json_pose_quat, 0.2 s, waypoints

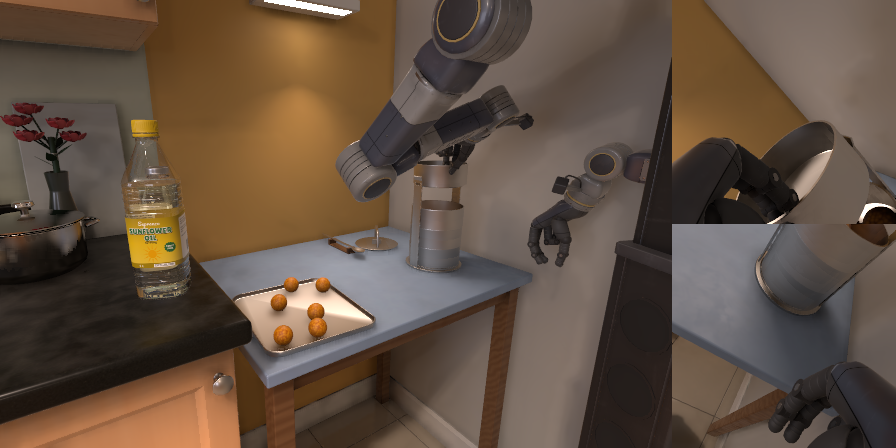R 258 -105 107, -16 -5 -99, 95 26 -17, 25, tips 15 26 124, 23 67 125, 6 67 125, -10 40 66, -21 39 59. L 469 42 287, 41 3 -91, -91 -1 -41, 0, tips 14 -42 123, 24 -53 125, 6 -54 125, -10 -43 55, -22 -42 51. Base. Camera -450 499 403, 95 -16 -26, -17 -99 0
{"right": {"position": [0.258, -0.105, 0.107], "rotation": [0.049, -0.604, -0.792, 0.068], "gripper": 0.025, "thumb": [0.015, 0.026, 0.124], "index": [0.023, 0.067, 0.125], "middle": [0.006, 0.067, 0.125], "ring": [-0.010, 0.040, 0.066], "little": [-0.021, 0.039, 0.059]}, "left": {"position": [0.469, 0.042, 0.287], "rotation": [0.156, -0.698, 0.685, -0.138], "gripper": 0.000, "thumb": [0.014, -0.042, 0.123], "index": [0.024, -0.053, 0.125], "middle": [0.006, -0.054, 0.125], "ring": [-0.010, -0.043, 0.055], "little": [-0.022, -0.042, 0.051]}, "base": [0.000, 0.000, 0.000]}

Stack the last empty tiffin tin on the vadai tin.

{"right": {"index": [0.023, 0.067, 0.126], "middle": [0.006, 0.068, 0.125], "ring": [-0.010, 0.041, 0.065]}, "left": {"position": [0.469, 0.042, 0.255], "rotation": [0.144, -0.700, 0.687, -0.131], "thumb": [0.025, -0.087, 0.091], "index": [0.016, -0.025, 0.108], "middle": [0.004, -0.026, 0.104], "ring": [-0.010, -0.044, 0.055], "little": [-0.021, -0.041, 0.051]}}
